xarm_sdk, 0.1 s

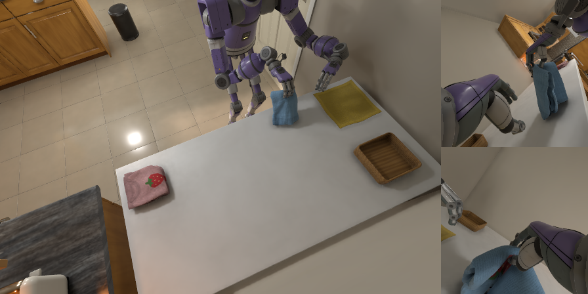R 508 4 969, 57 -1 -82, 82 -1 57, 4, tips 16 40 123, 26 57 125, 4 60 125, -12 55 122. L 518 188 932, 38 -55 -74, -42 61 -67, 48, tips 15 -15 125, 21 -78 125, 4 -78 125, -12 -79 122. Base. Camera 1088 -532 1833, -46 11 -88, 39 92 -9
right.set_servo_cartesian([507.8, 3.8, 969.3, 145.6, 0.1, 89.3])
right.set_gripper_position(31)
right.move_thumb(16.5, 39.9, 123.3)
right.move_index(26.0, 57.1, 125.0)
right.move_middle(4.1, 59.7, 124.5)
right.move_ring(-12.3, 55.0, 122.0)
left.set_servo_cartesian([518.4, 188.1, 932.0, -138.0, 0.0, -145.9])
left.set_gripper_position(424)
left.move_thumb(14.7, -15.2, 124.5)
left.move_index(21.3, -78.0, 125.5)
left.move_middle(3.9, -78.2, 125.4)
left.move_ring(-12.4, -78.6, 121.6)
base.move(0.0, 0.0, 0.0)

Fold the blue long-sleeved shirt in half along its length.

right.set_servo_cartesian([525.2, 3.0, 985.5, 151.4, 0.0, 89.3])
right.set_gripper_position(0)
right.move_thumb(19.6, 72.3, 106.0)
right.move_index(19.9, 37.2, 115.9)
right.move_middle(5.0, 48.7, 120.5)
right.move_ring(-12.3, 53.0, 122.0)
left.set_servo_cartesian([518.1, 188.1, 932.4, -138.0, 0.0, -145.9])
left.set_gripper_position(425)
left.move_thumb(14.8, -14.9, 124.6)
left.move_index(21.2, -78.1, 125.5)
left.move_middle(3.9, -78.3, 125.4)
left.move_ring(-12.3, -78.8, 121.7)
base.move(0.2, -0.1, 0.0)
